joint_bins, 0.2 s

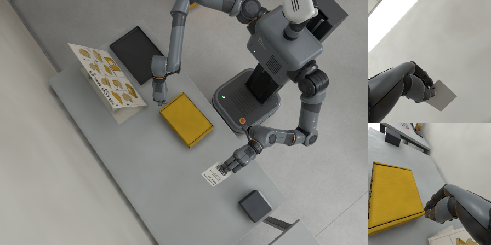R joints 82 73 -85 104 98 -40 -2, 626 -164 167, 0 1 -100, 66 75 0, 0, tips 17 43 124, 24 54 125, 6 52 124, -13 41 61. L joints 11 40 -6 127 -14 -45 53, 617 287 380, 87 4 -48, -48 -7 -87, 0, tips 17 -40 124, 24 -55 124, 6 -52 125, -13 -41 61. Torso joints 613. Base. Camera 792 248 1511, -13 -18 -97, -81 58 0

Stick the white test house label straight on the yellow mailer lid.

128 128 128 128 128 128 128 0 128 128 128 128 128 128 128 128 128 128 128 128 144 110 102 123 99 112 135 1 128 128 128 128 128 128 128 128 128 128 128 128 129 128 128 128
